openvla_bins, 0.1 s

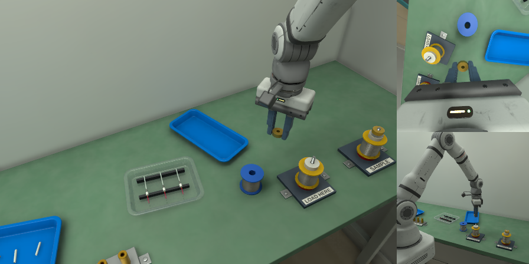R 187 -2 698, 5 73 68, -84 -34 42, 25. Base. Camera 608, -5 -73 -68

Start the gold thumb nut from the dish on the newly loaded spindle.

140 133 117 127 122 121 39 128 128 128
